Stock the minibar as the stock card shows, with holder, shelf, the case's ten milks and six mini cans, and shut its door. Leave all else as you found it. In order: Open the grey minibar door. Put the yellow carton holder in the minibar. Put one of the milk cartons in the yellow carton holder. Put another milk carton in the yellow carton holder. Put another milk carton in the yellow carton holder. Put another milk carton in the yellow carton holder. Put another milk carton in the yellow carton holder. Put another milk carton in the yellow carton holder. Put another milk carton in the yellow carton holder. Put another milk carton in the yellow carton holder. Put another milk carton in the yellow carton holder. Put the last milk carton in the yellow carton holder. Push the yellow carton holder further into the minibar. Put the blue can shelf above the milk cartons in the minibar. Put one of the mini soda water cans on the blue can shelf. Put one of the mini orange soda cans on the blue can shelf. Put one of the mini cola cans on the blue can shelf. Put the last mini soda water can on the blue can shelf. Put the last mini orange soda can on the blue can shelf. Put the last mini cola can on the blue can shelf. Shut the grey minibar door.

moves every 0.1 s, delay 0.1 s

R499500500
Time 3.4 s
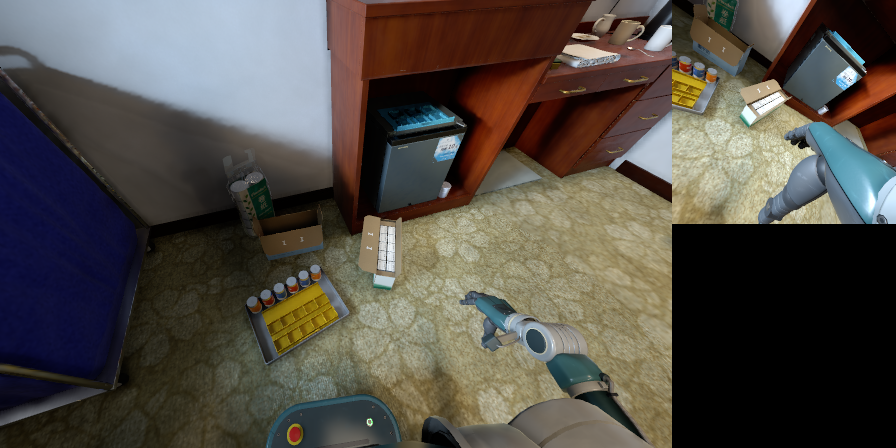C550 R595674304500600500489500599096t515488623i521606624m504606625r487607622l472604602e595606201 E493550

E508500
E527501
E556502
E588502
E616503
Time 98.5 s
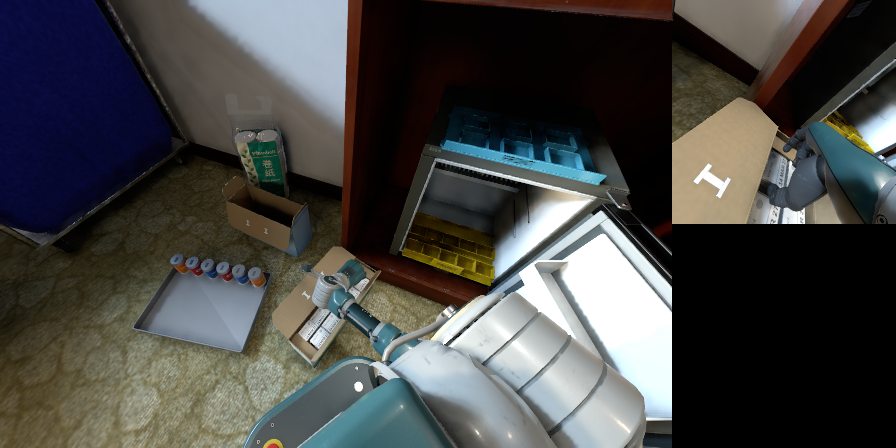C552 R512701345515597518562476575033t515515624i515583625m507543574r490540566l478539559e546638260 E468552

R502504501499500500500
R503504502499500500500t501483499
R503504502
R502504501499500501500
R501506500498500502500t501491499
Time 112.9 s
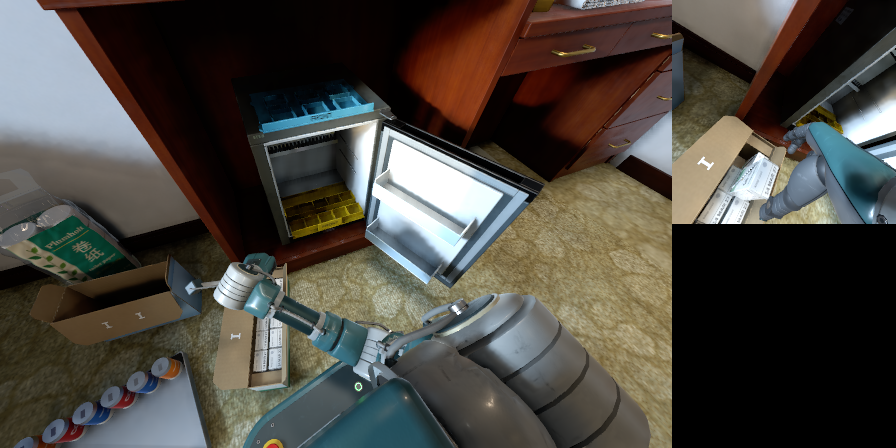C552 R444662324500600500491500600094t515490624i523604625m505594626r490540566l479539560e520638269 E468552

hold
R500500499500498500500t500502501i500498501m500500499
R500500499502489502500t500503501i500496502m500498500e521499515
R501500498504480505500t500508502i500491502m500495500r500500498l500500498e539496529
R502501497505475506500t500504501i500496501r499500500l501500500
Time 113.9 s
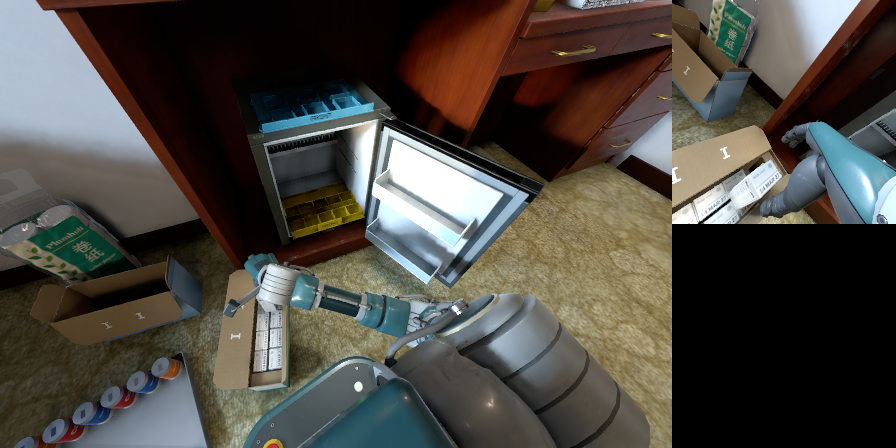C552 R444662323485599507438485577088t515496625i524598625m506599625r490540566l478539560e545633283 E468552

R501501498504473506500t500503499i500495500m500495500
R502501499504474506500t500502499i500496500m500495500r500500501
R502501499504474507500i500496500m500495500
R502500499504474507500t500505500i500496500m500495500
R502500499504474506500t500505500i500496500m500495500
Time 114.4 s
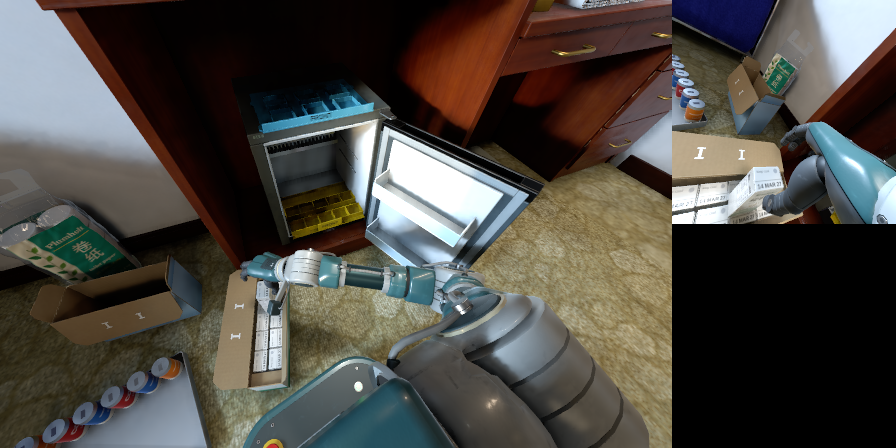C553 R444663322471596504411472537075t515502624i524591626m506591625r490540566l479539559e560622297 E468552

R501501499504475506500t500505500i500496500m500495500
R502501500503480505500t500505500i500496500m500495500
R502500501502486504500t500505500i500496500m500495500
R501499500501490503500t500504500i500496500
R502501503502492501500i500499500m500499500e492477519
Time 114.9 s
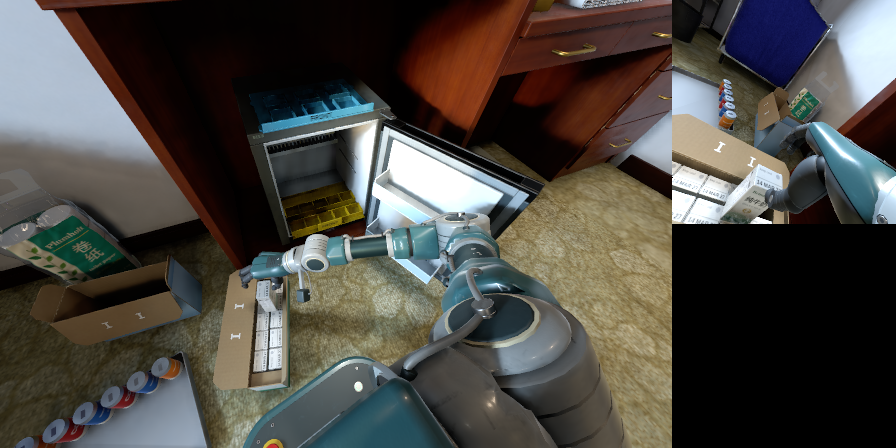C553 R444663321463593498407463501060t515509624i524585626m506584625r490540566l479539559e562602316 E468552

R501501502502491501500t499500500m500499500e497494505
R500499499501493502500t500503500i500499500m500498500
Rt500511499i500494500m500494499r500501498l500500498
Rt500501500i500500499m501500500r500501500l500500501
Ri500499500r500500501l500500501
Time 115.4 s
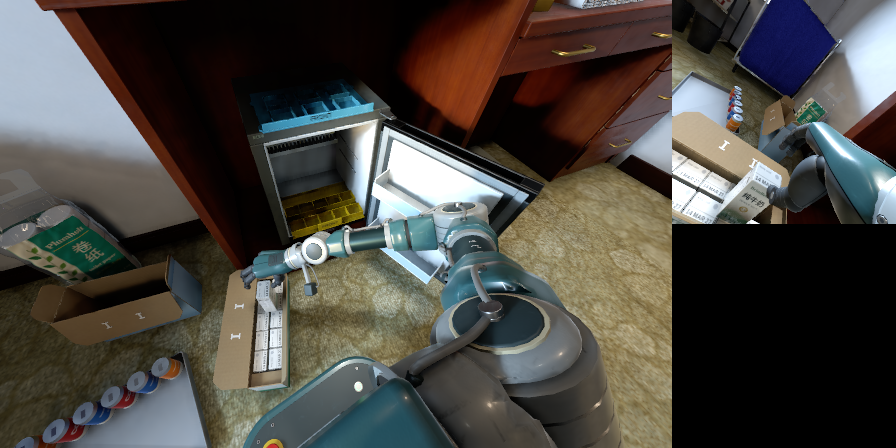C553 R444663322461592496409461490049t515516624i524581626m506580625r490540565l479539559e560598320 E468552

Rr500500501l500500501
Rm500501500
R499499499
R499498498
hold
hold
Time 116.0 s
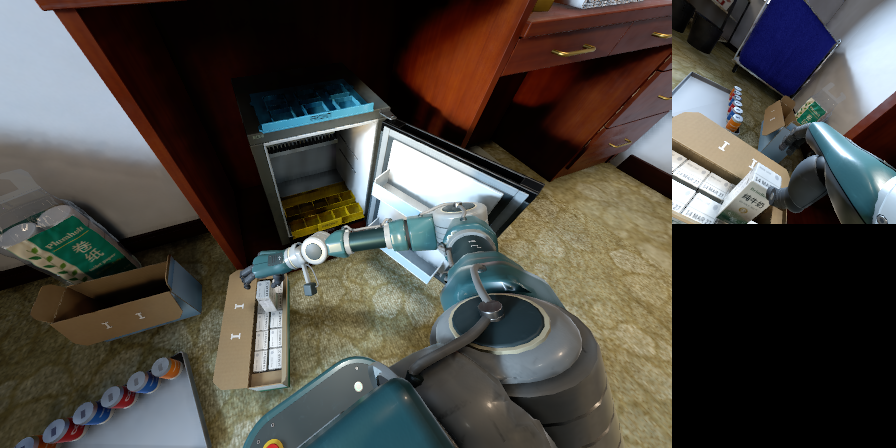C553 R444663321461592496409461490055t515512624i524582626m507582625r490541566l479539560e560598320 E468552

hold
R498509502
R496518504500501500500
R496522502
R498521501
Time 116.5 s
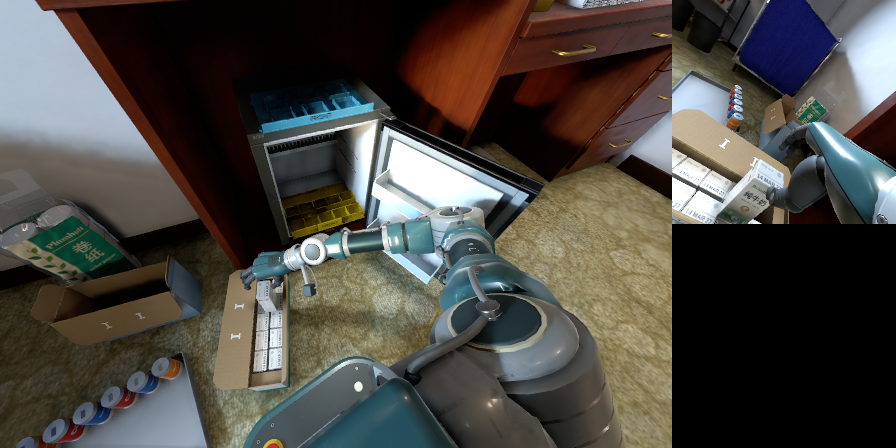C553 R443667322461592496409461491055t515512624i524582626m507582625r490541566l479539560e559601318 E468552

R500522499
R500520499
R500513499
hold
hold
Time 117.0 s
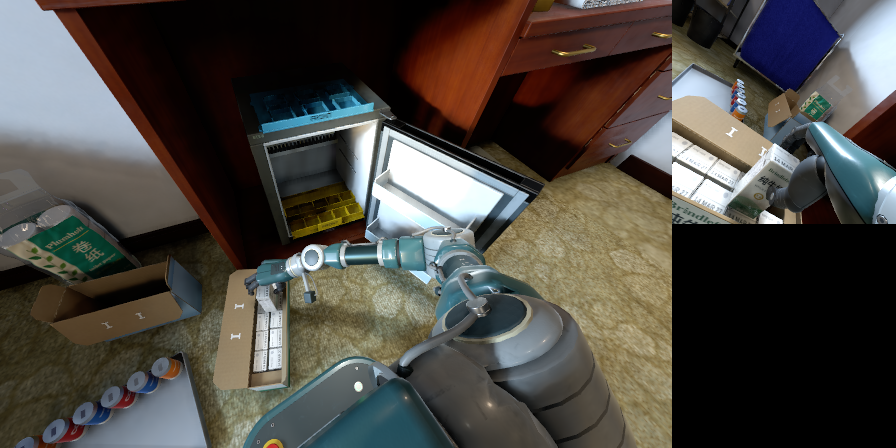C553 R443677322461592496409461491055t515512624i524582626m507582625r490541566l479539560e556610312 E468552

Rt500503500i500497500m500497500
R500499500t500509500i500492500m500492500
Rt500512500i500488500m500488500
Rt500511500i500488500m500488500
Rt500502499i500499499m500500499
Rt501517496i499495498m499496497r500500498l500500498
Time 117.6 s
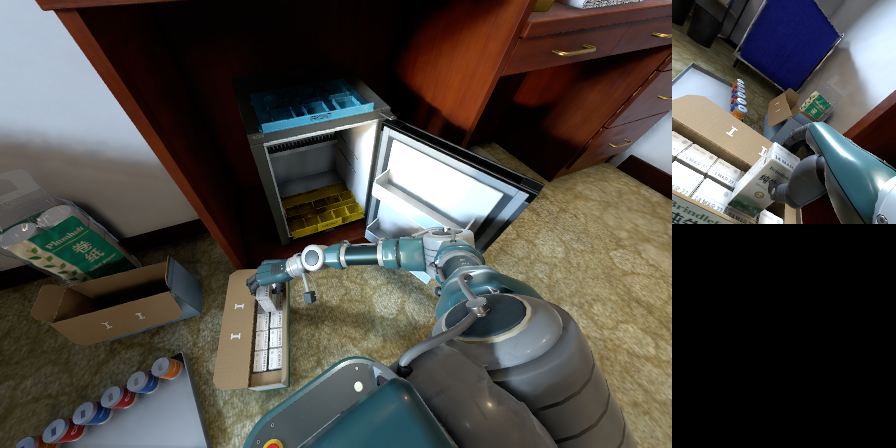C553 R443677322461592496409461491040t515518625i524573626m507573626r490541566l479539560e556610313 E468552

Rt503532490i498489496m499489495r500500497
Rt504538487i498483496m499484495l501500497
Rt504535488m500484495r500500497
Rt504537487i498479495m500481494r500500497l501501497
Rt504538486
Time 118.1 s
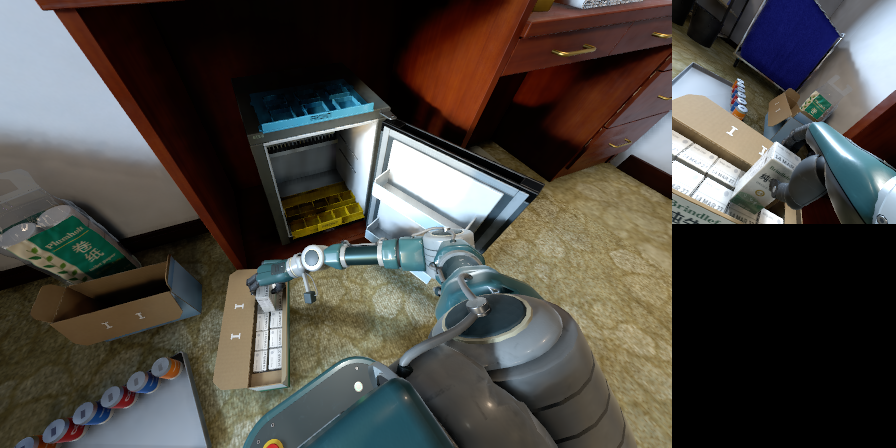C553 R443677322461592496408461491036t515522624i523573625m506573624r490540563l479539557e556610313 E468552

Rr500500497l500500498
Rl500500498
Rt504539485r500500497l500500498
hold
Ri499481495r500501498l500501498
R500497500
R500485499
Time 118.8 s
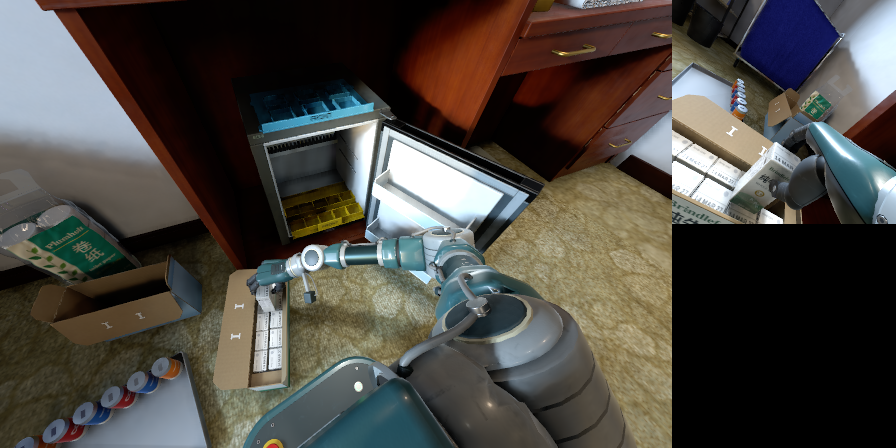C553 R443677322461592496408461491036t515521624i523571625m507572625r490541558l479540552e556610313 E468552

R500474499r499501499l500501499e505478516
R500479500e503482513
R500491500e501494504
Rt505539485r500501499
hold
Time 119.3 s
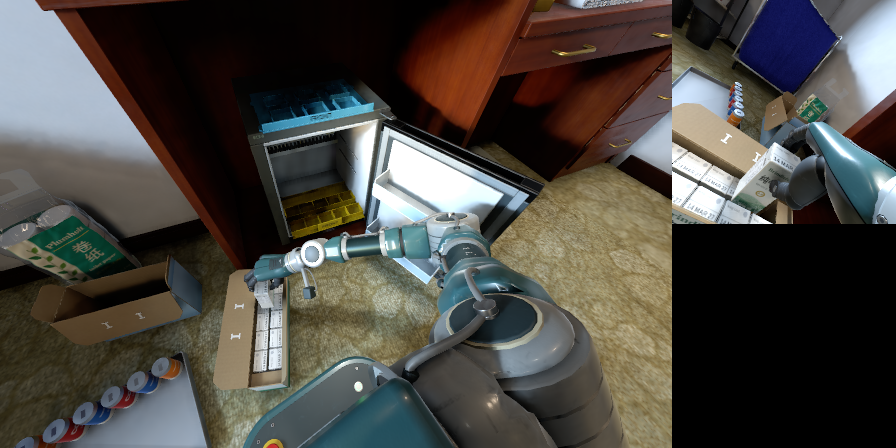C553 R443670322461592496408461491035t514521624i524571625m507572625r490542556l478542551e558603317 E468552

R500495499
R501475501500501497500
R503456503499502494500e505461523
R509462507499508496500e515479506
R516483510499514498500e525505486
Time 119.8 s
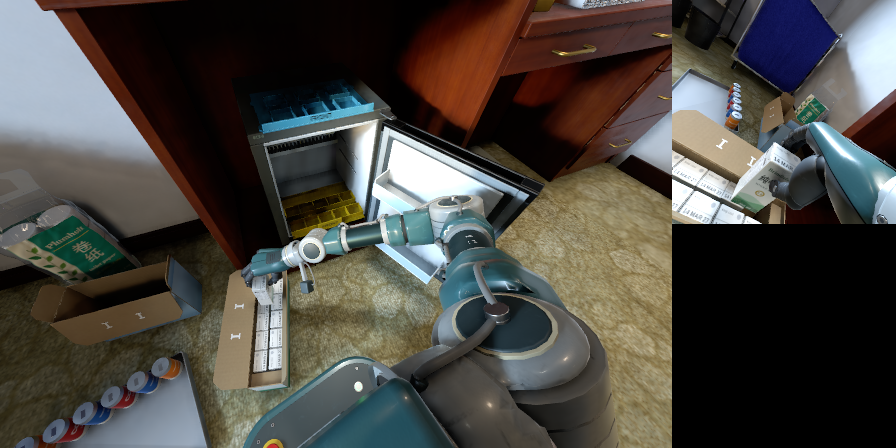C553 R444660323464593496407464492035t514521624i524571625m507572625r490543556l478542551e559594323 E468552

R519493514499518500500
R523494519500522500500
R529494524500528500500
R533495528500532500500
R534495530501533500500
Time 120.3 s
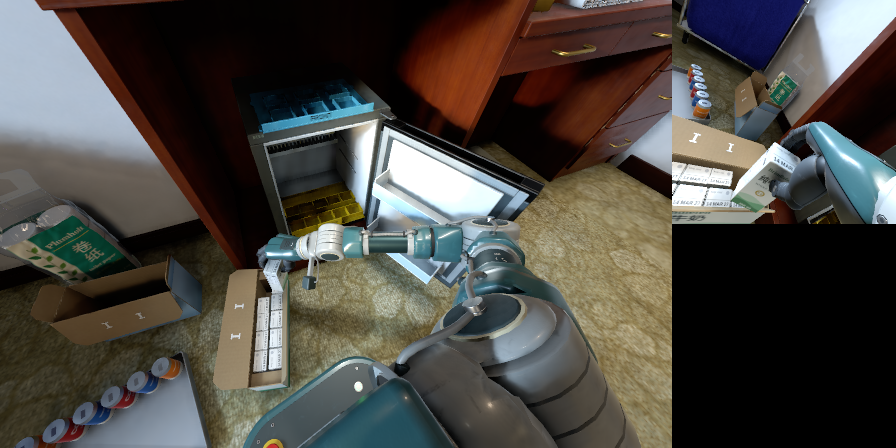C553 R456654333467594507410466528035t515521624i524571625m507572625r490543556l478542551e573602309 E468552

R537495533501533500500
R541495538501533500500t506539485
R539496541501533499500
R531497540500532499500
R522498537499528501500
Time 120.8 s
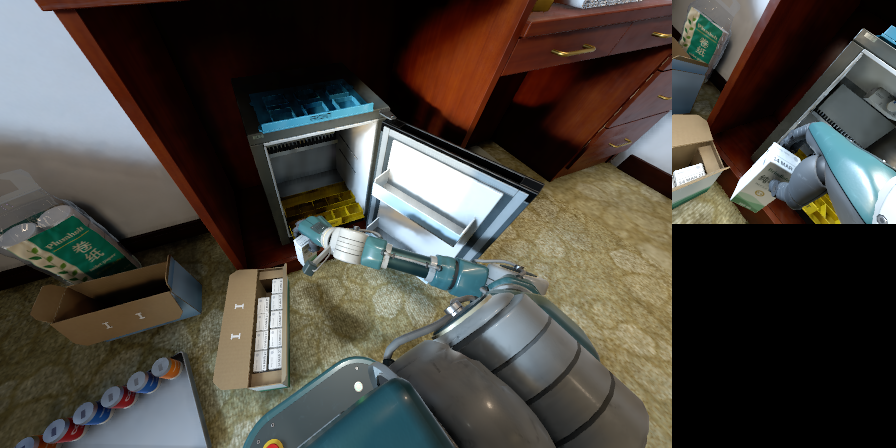C553 R477652353477594526443465574035t515521624i524571625m507571625r490543556l478542551e579613291 E468552

R514499535498522504500
R505501538497513508500e484507508
R496503545496505511500e485499518
R490503549497501510500e481496525
R486502549
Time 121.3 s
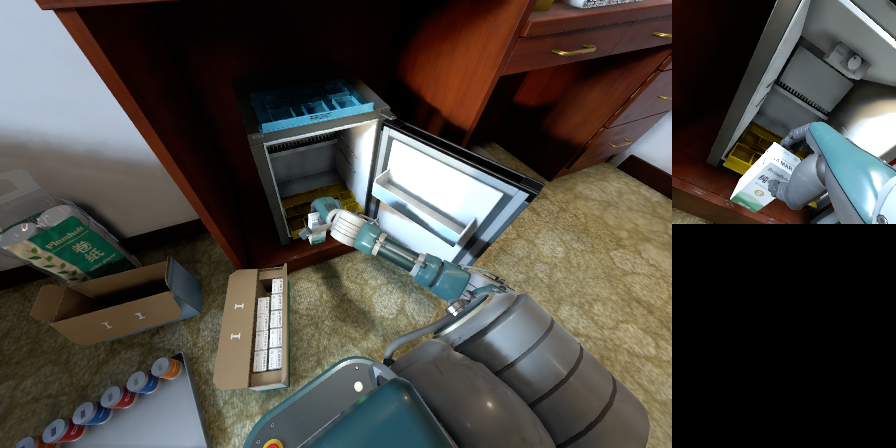C553 R484653374476593528475467591035t516521624i524571625m507571625r490543556l478542551e571619291 E468552

R484501546500500501500
R483500541
R484502535
R487503531
R487504529
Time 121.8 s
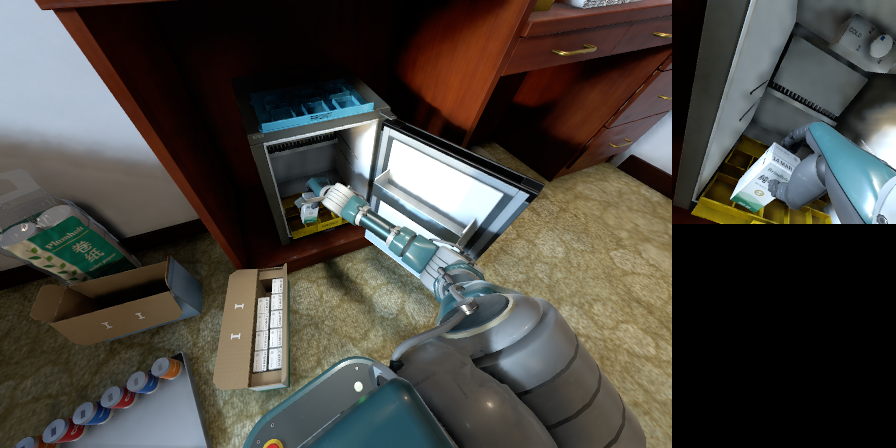C553 R477655398472592526477467591035t516521624i524571625m507571625r490543556l478542551e556617305 E468552

R487503529
R487504529
R488503529
R490502522
R495499510
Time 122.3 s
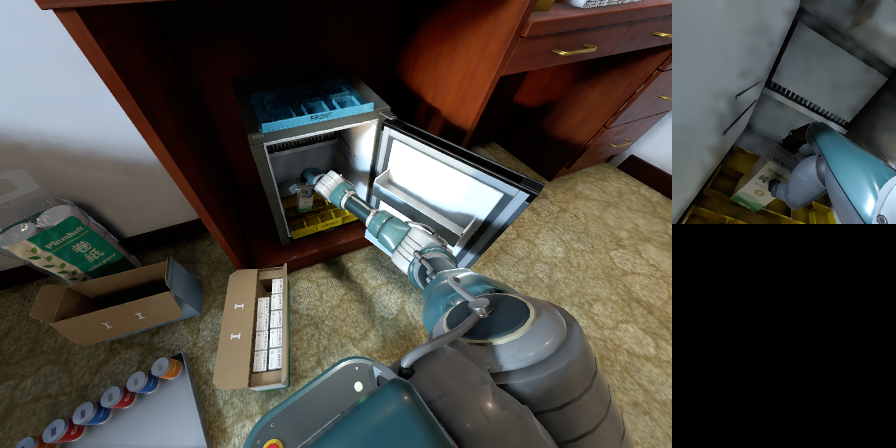C553 R471659414472592526476467592035t516521624i524571625m507571625r490543556l478542551e541612315 E468552

hold
hold
hold
R488500496
R477502493
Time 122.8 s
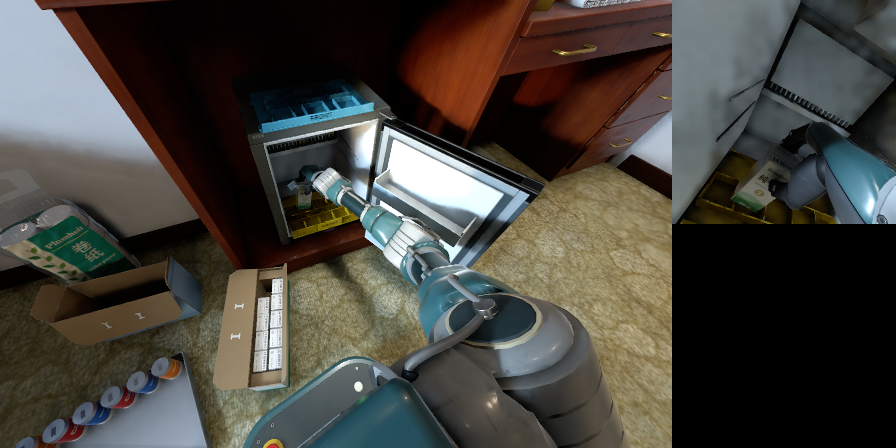C553 R470659417472592526476467591035t516521624i524571625m507571625r490543556l478542551e538611316 E468552

R472502492
R475501493
R485500495
R495500497
R500501499
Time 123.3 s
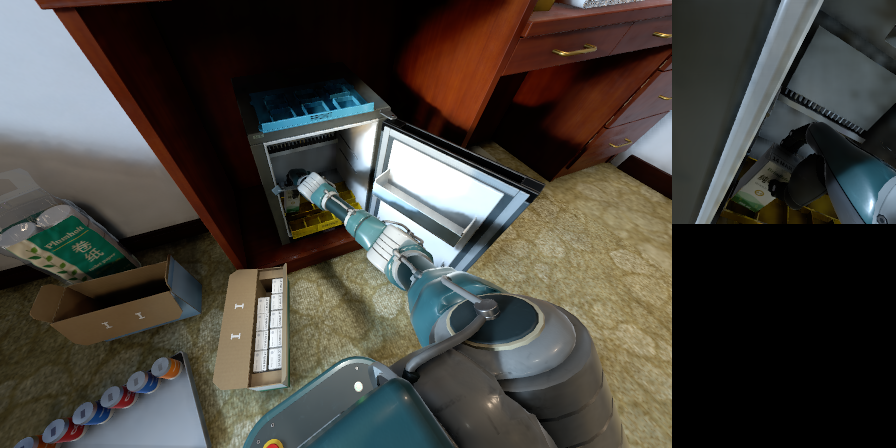C553 R458661414472592526476467591035t516521624i524571625m507571625r490543556l478542551e529613315 E468552

R500503499
R500503499
R500503499
hold
hold
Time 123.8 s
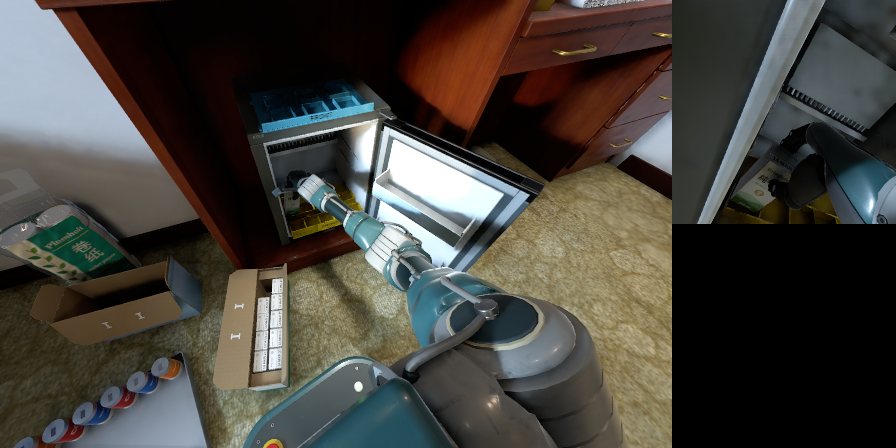C553 R458663414472592526476467591035t516521624i524571625m507571625r490543556l478542551e528613315 E468552

R503498501
R506498502
R506498501
R502499499
R498502498
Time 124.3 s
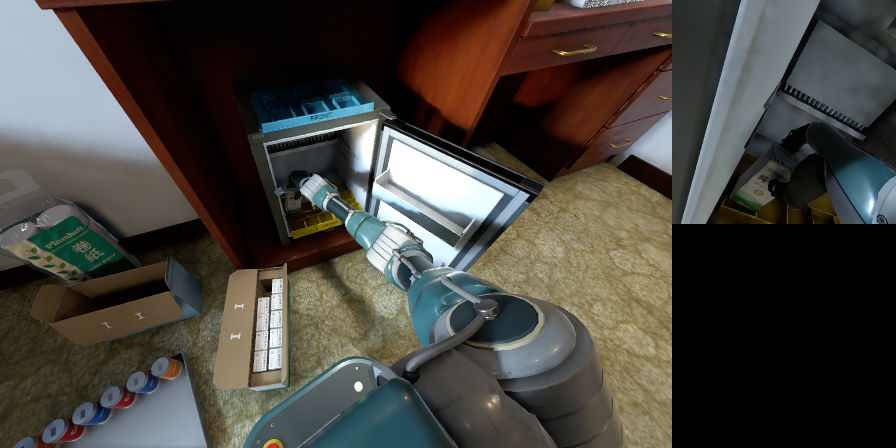C553 R460663415472592526476467591035t516521624i524571625m507571625r490543556l478542551e530613315 E468552

R496504498501500498500
R494503498502500496500
R493501497502500495500
R493500497502500494500m498484495
R493501496502500494500
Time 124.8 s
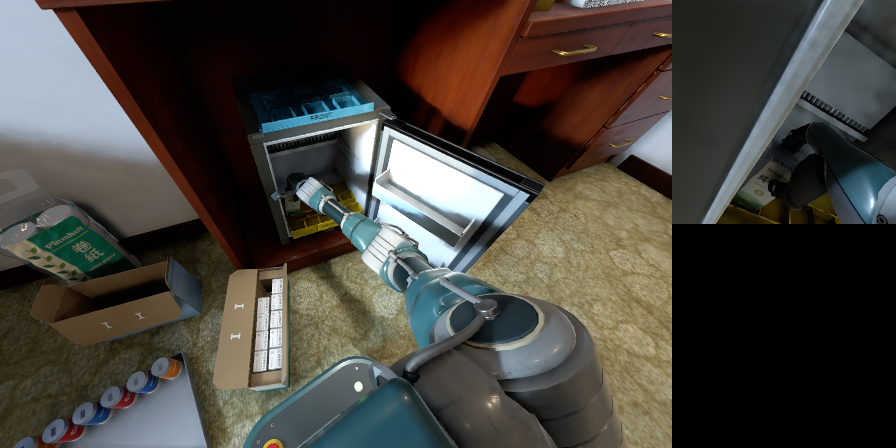C553 R458665414476593528474467591035t516521624i524571625m507571625r490543556l478542551e526614314 E468552

R495500497
hold
hold
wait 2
R500497500
hold
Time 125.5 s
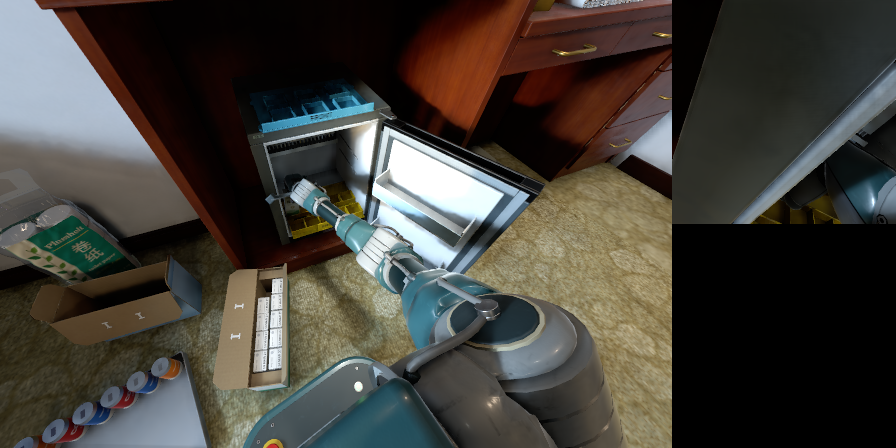C553 R456666413481594529473467590035t516521624i524571625m506571625r490543556l478542551e524614314 E468552

hold
hold
R497503498502500497500
R494507497503500494500t502531490i498486496m500488496
R495505497t501511498i499495499m500496499
R499505498500500498500t501499500i500501500m500501500
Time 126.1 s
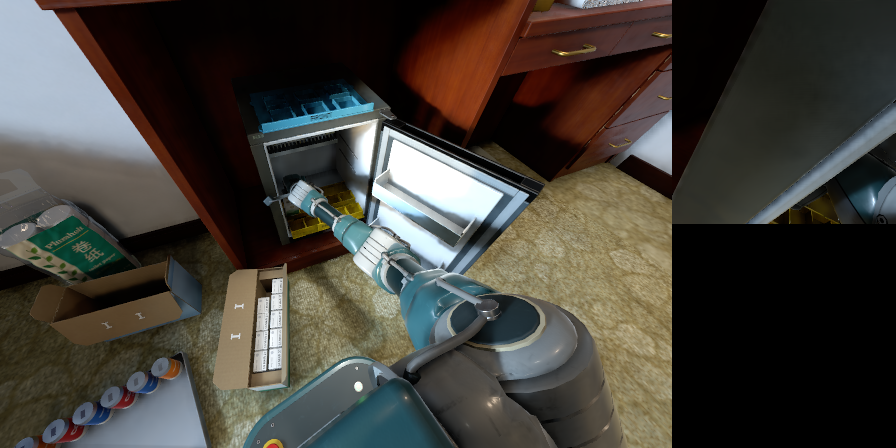C553 R455666413485594532471465589035t515521624i524571625m506571625r490543556l478542551e521614314 E468552

Rt501498500i500501500
Rt501498500i500502500m500502500
Rt501498500i500503500m500502500
Rt501494500i500506500m500506500r500499501l500499501
R500499499t500493500i500508500m500508500r500497503
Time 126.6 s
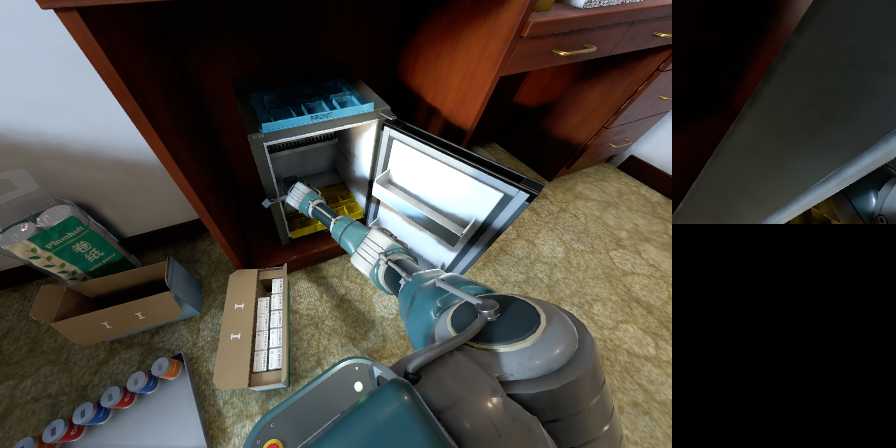C553 R455668413487594531471466589041t515518624i524573625m506574625r490543556l478542551e521614313 E468552

Rt500496500i500505500m500506500r500498506l501498505
Rt499499500m500502500l501499504
hold
Rr500500502l500499505
Rt500501500r500500502
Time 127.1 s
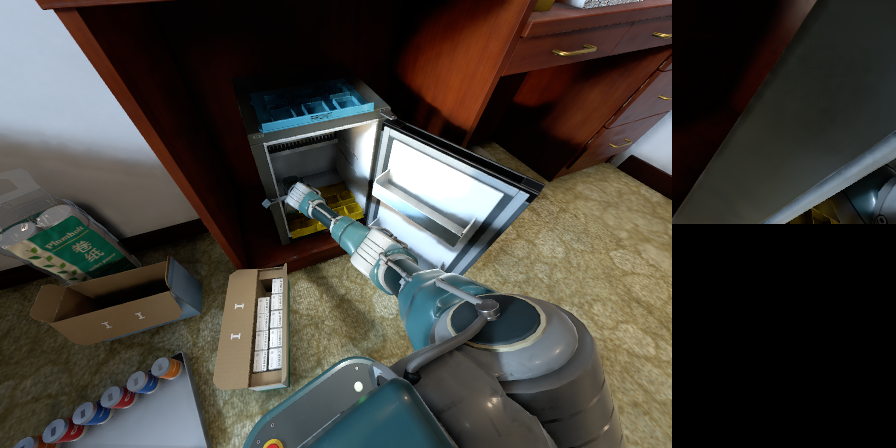C553 R455668413487594531471466589053t515512624i524580625m506580625r490540562l479540555e521614313 E468552

Rr500500502
Rr500500502
Rr500500502
R500497500r500500502e502497503
R501488500
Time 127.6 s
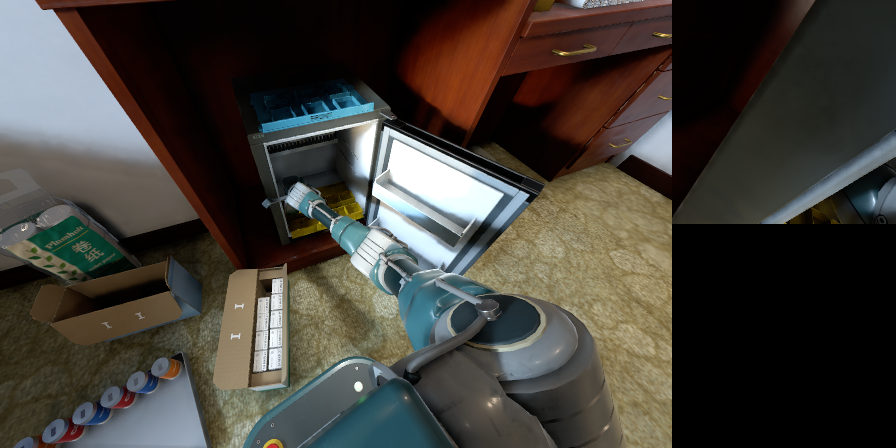C553 R455668413487594531471466589052t515513624i524580625m506580625r490540565l478539560e521614313 E468552

R501477500
R502473499
R503473496
R509477477
R516482457
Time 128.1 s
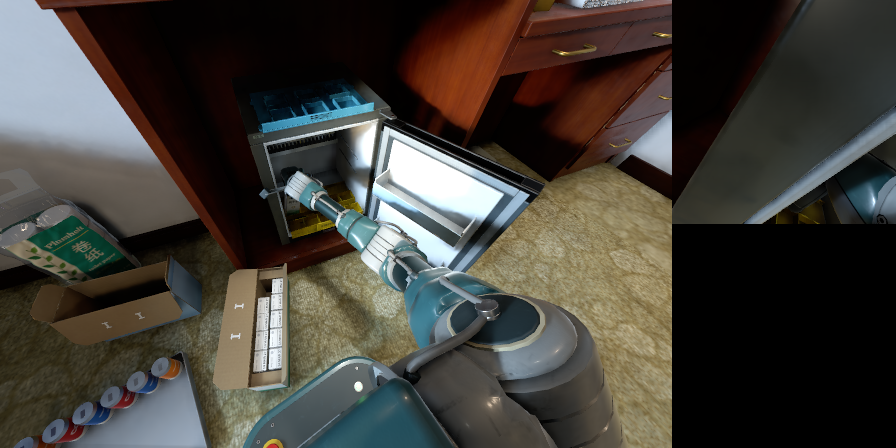C553 R456656411487594532471466589052t515513624i524580625m506580625r490540566l478539560e526613315 E468552

R521489445
R522494441e545516474
R522497439e543512473
R522497439
R516500440
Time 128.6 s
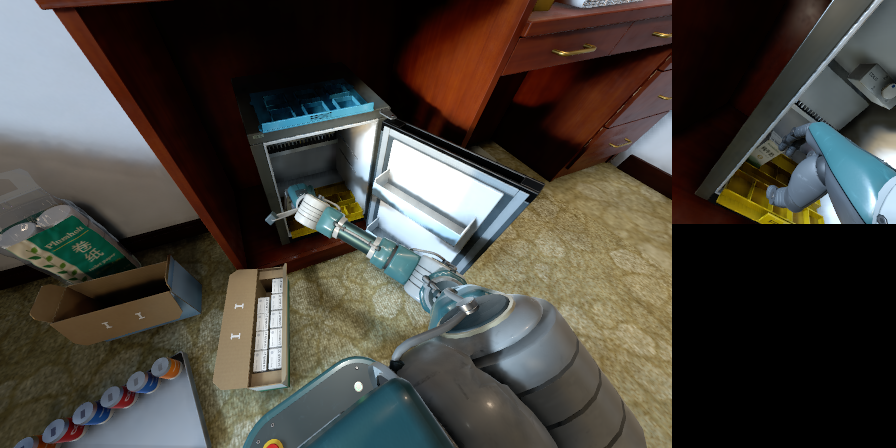C553 R467651381487594532471465589052t515513624i524580625m506580625r490540566l478539560e549622302 E468552

R509503443
R498508446495502498500t500501500
R486514450490504497500i500499500m500499500e486514483
R474519454488506496500t500504500i500498500m500498500e469516486
R465522456487507496500t500501500i500499500m500499500e457517485
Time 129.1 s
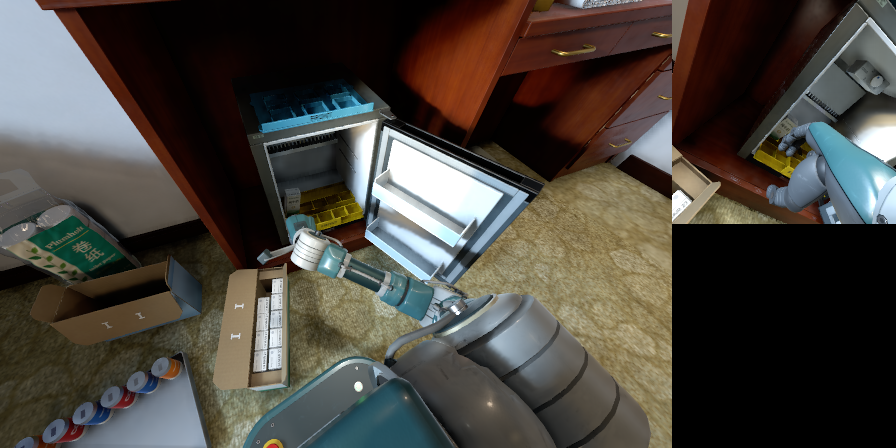C553 R466655352490597524474474593051t515514624i524580625m506580625r490540566l478539560e556629287 E468552

R461524457487507496500t500505500i500497500m500498500e451516484
R460525458487506496500t500501500i500499500m500499500e451512485
R460525458487506496500t500504500i500498500m500498500e457504497
R461526460488506496500t500499500e462497508
R469531469490505497500e469498503
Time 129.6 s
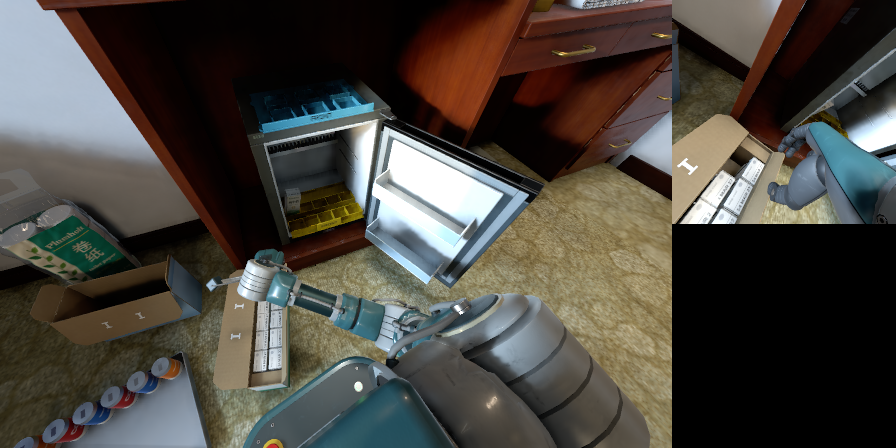C552 R445669329499600501485499599044t515518624i524577625m506577625r490540566l478539560e532635281 E468552

R478537477493503498500e477501492
R488544486496502499500e487503489
R496548495
R500535499
hold
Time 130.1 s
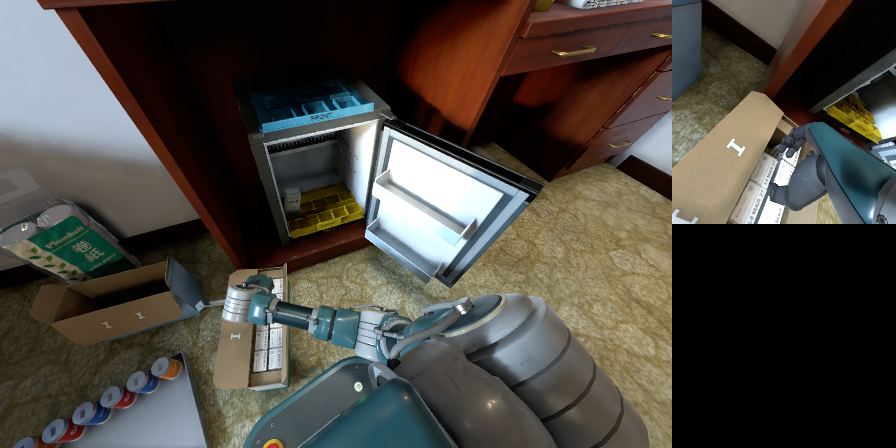C553 R437691320502600491490509599045t515516624i524577625m506577625r490540566l478539560e521636279 E468552

R500501500
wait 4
R500500500
hold
hold
R500509498498500500500
R500518497497500500500
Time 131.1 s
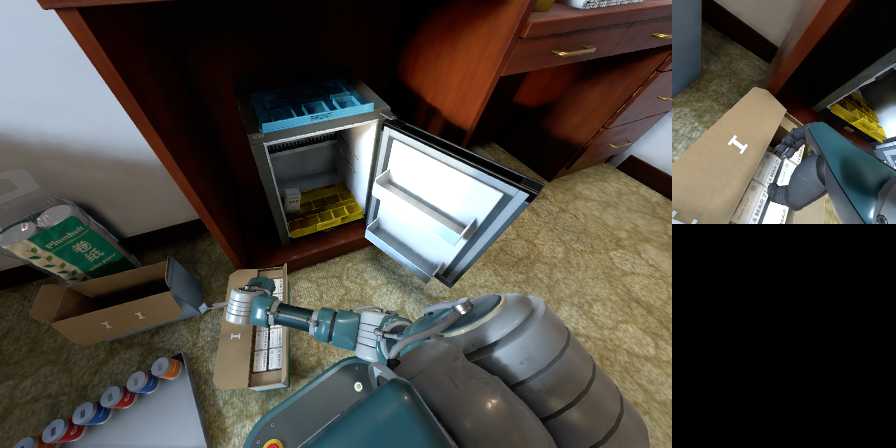C552 R437693320501600491490509599045t515516624i524577625m506577625r490540566l478539560e521636278 E468552

R500518498497501500500
R500513499498501500500
R500507500499500500500
hold
hold
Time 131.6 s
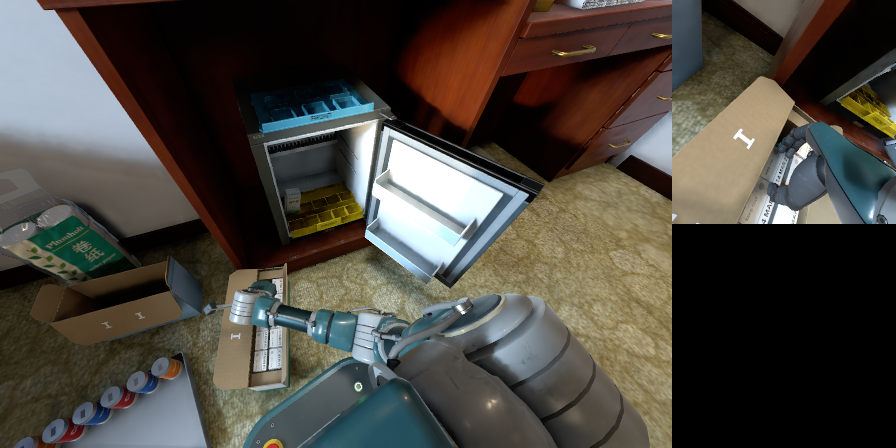C552 R437700319501599487490513599044t515516624i524576625m506576625r490540566l478539560e519636278 E468552

R501503502i500502500
R501503505i500502501m500501501
R500503507500500499500m500502501
R501504507i501504501
R501504507500500500500m501503501
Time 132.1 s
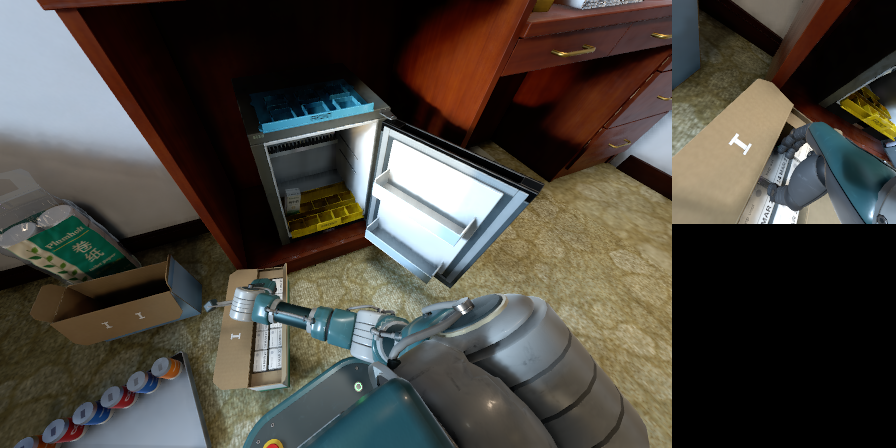C552 R437700322501599488490512599044t515516624i523575625m506576625r490540566l478539560e518635279 E468552

R501504506500500500500
R501504503500500499500
R501504500502500499500i500503500
R502507497511500501500
R502508495521500502500i500503500m500502501e507504489
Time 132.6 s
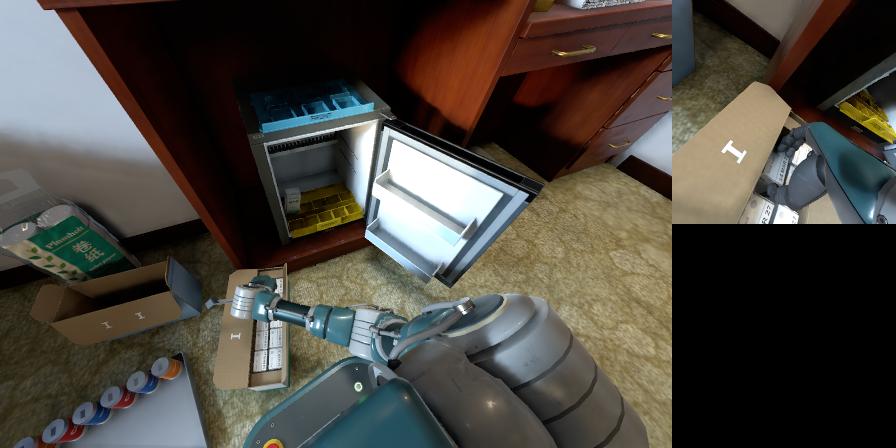C552 R437700325501600493490507599046t515516624i524578626m507577625r490540566l478539560e517635280 E468552

R501505495520500502500i500499500
R501502497513500502500t500497500i500501500m499505501
R500500500
R500500502t500497500m500502499
R500500503499500500500t500495500i500503500m500502499
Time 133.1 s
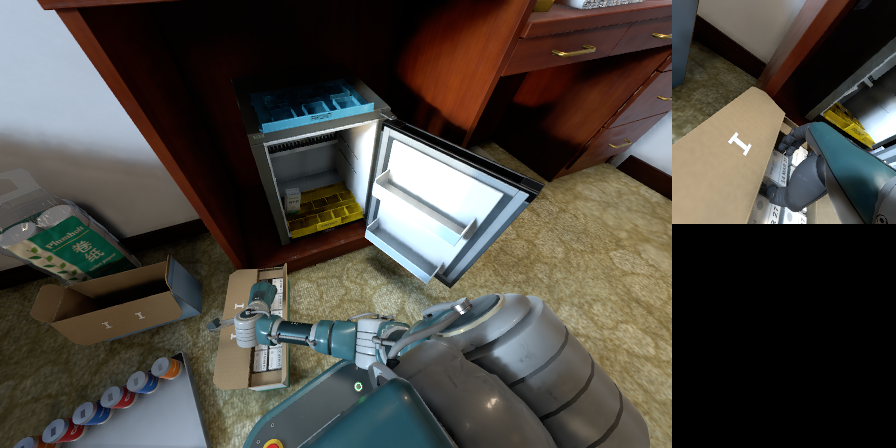C552 R437702324498598517490483598052t515514624i524580626m506582626r490540566l478539560e520636275 E468552

R500501504497500499500m500501499
R500503504493500499500m500501500
R499506503488500499500t500498500
R500507503486500498500t500499500
R499507502487500498500t500501500i500497500m500497500
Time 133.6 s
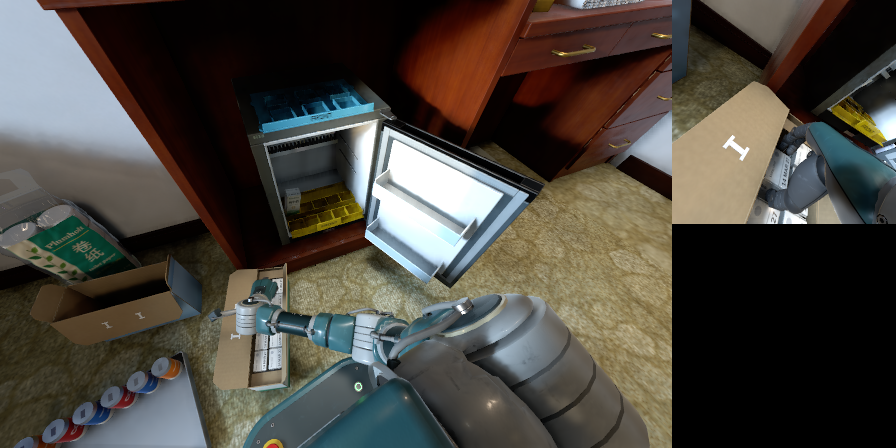C552 R437704326500600503490496599059t515509624i524583626m506583625r490540566l478539560e518636277 E468552

R500504501492500499500t500501500i500495500m500495500
R500500500497500500500m500495500
Ri500495500m500495500
Rt500502500i500499500m500499500
Rt500511499i499496499m500496499r500500499l501501499
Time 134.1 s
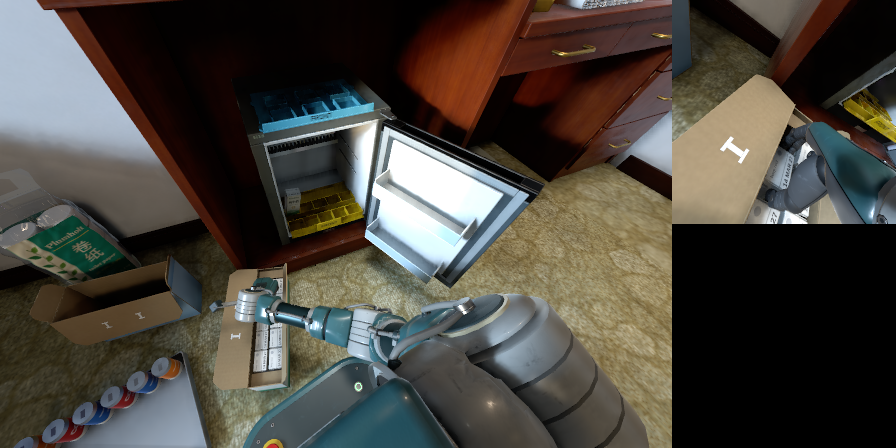C552 R437706326501600493490507599053t515509624i524577626m506577625r490540566l478539560e517635279 E468552

Rt502527496i499489498m500490497r500500497l501501498
Rt503539491i498482496m499483495l501500497
Rt503539490i498481496m499482494r500500497l501500497
Rt503540489i498478495m499479494r500500497
Rr500500497l501500498
Rm500480494r500500497l500500498
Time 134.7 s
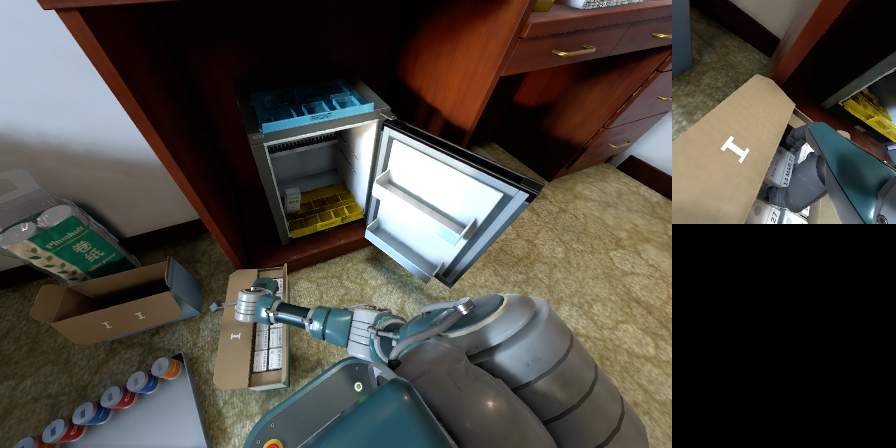C552 R437706326501600493490507599048t515513624i523576625m506576625r490540562l479539556e517635279 E468552

Rt503538490i498481496m500483495r500500497l500500498
Rt502533493i498485497m500486496l500500498
R499498500501500500500t502528495i499487498m500488497r500501497l500501498
R500486498507500501500t501524496i499489498m500490497l500501498
R500475496513500502500t501521497i499490499m500491498
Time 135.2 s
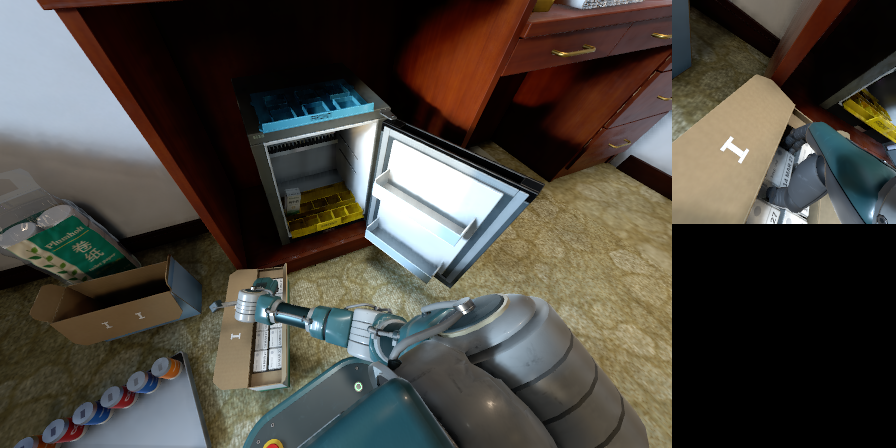C553 R437705326501600493491507599048t515512625i524576625m506576625r490540558l479540553e517635279 E468552

R500481496510500501500t501519498i499491499m499492498r499501499l500501499
R500492499t501520497i499490498m499491497
Rt502525495i499487497m499488496r499502499l500501499
Rt502528494i499486497m500487496
R500496500t503535491i498483496m500484495
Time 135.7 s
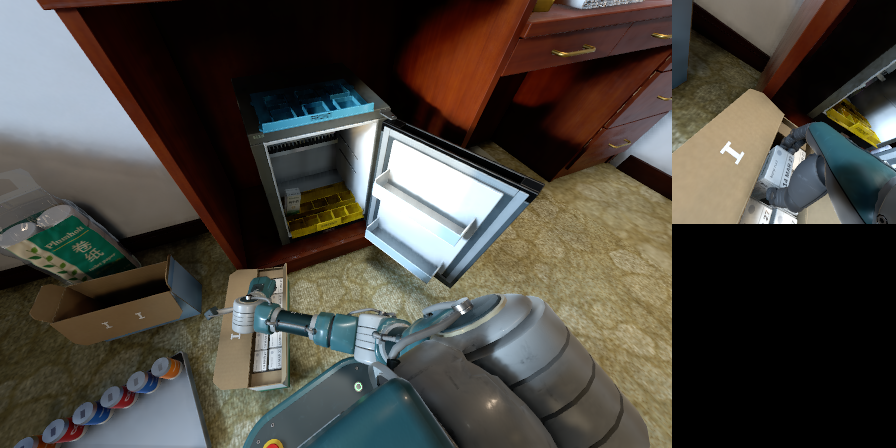C553 R437698325499600506490494599049t515512625i524575625m506576625r490542556l478541551e520636277 E468552

R500482500500499501500t503538491i498482496m500483495e506499505
R500466500501499502500t503537491e510499507
R500457500501499502500t503535491i499483496m499484495
R500457499500499501500t502533493i499484497m499486496
R500457499500499501500t502529494i499486497m499487496
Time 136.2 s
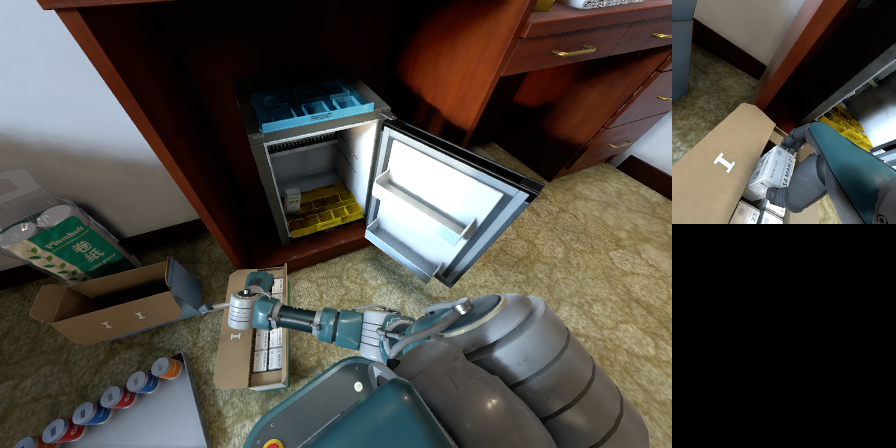C553 R437686325497600507490493599048t515512624i524575625m506575625r490543556l478541551e523636279 E468552

R501460498500499502500t502527495i498487498m500488497
R505476490t502524496i499489498m500490497
R510494479t501522497e512503494
R512502474t501521497i499489498m500491498
R512503474t501522497m500490498
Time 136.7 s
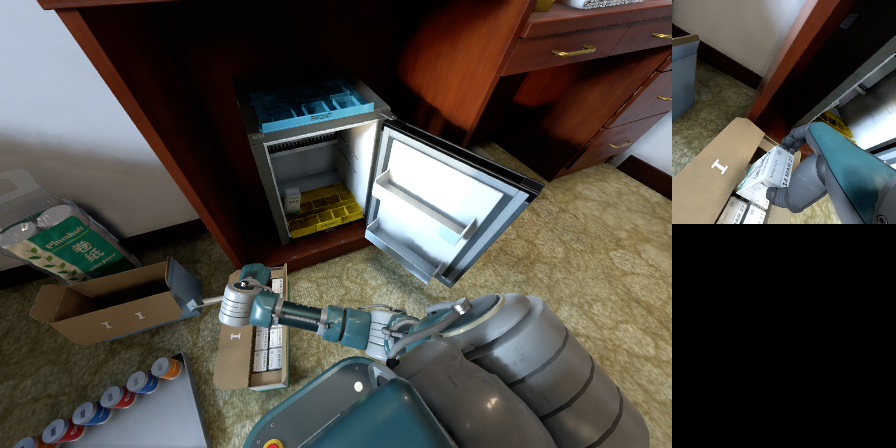C553 R439671321495600507488493599049t515512625i524576626m506576625r490543556l478541551e527636279 E468552

R513503474t502527495i499487498m499488497
R512503476t502530494i499485497m499486496
R507507485t502531494
R502511495
R500508499t503530494i498486497m500487496
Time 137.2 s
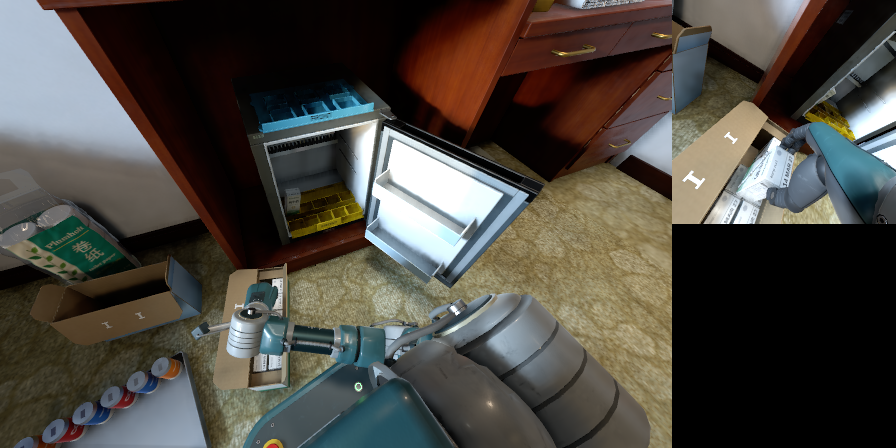C552 R445674309495600507488493599048t515512624i524575626m506576625r490543556l478541551e533638272 E468552

R500505499t502523496i498490498m500490497
Rt500508500i500496500m500497500
Rt500499500i501500500m500501500
Rt500499500i501501500m500501500
Rt500499500i500502500m500502500
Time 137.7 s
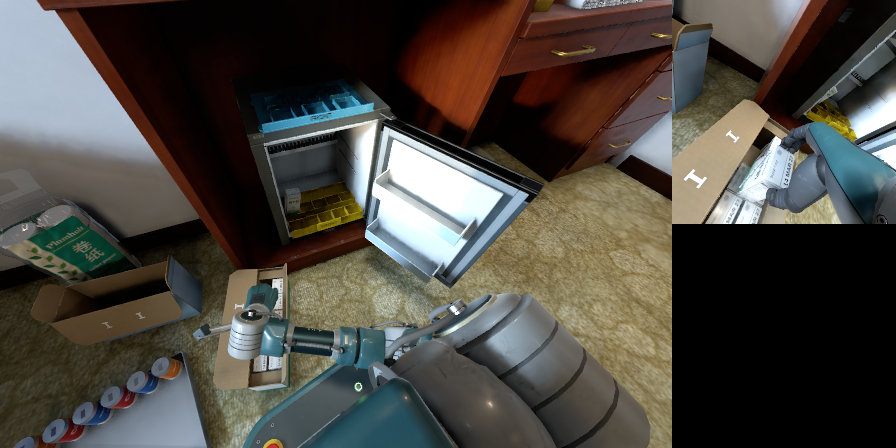C552 R444676309495600507488493599051t515510625i525576626m506577625r490543556l478541551e533638272 E468552

Rt500498500i500503500m500502500
Rt500495500i499507500m500507500r500499501l500499501
Rt500494500i499509500m500509500r501497503
Rt500498500m500507500r500498506l501498505
Rt500501500r500499504l501499504
